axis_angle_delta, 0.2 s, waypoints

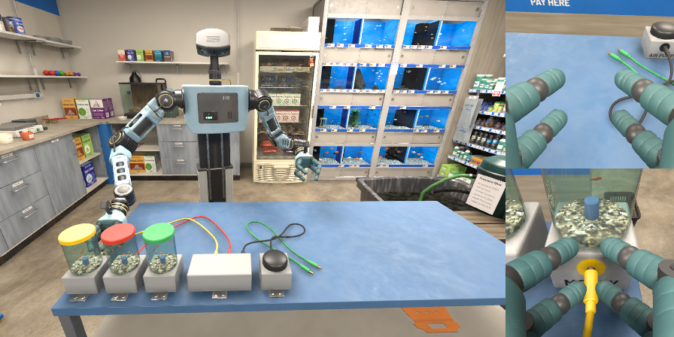R 592 -456 921, 91 -22 -36, -23 -97 -1, 15, tips 19 -16 131, 19 16 131, -19 12 128, -19 -10 127. L 495 308 1044, 93 -20 -32, -21 -98 0, 36, tips 19 26 131, 19 -26 131, -19 -26 131, -19 26 131. Base. Camera 1280 -194 1411, -89 29 -35, 30 95 1

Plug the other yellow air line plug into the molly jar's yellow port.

right position: 0.4 -0.2 0.0; rotation: -0.28 -0.95 -0.14 0.3; thumb: 0.0 0.1 0.0; index: 0.0 0.1 0.0; middle: 0.0 -1.8 -0.9; ring: 0.0 1.8 -1.0
left position: 0.1 0.0 -0.1; rotation: 0.21 0.98 -0.03 0.1; gripper: 3.6; index: 0.0 0.0 0.0; ring: 0.0 0.0 0.0
base: 0.0 0.0 0.0
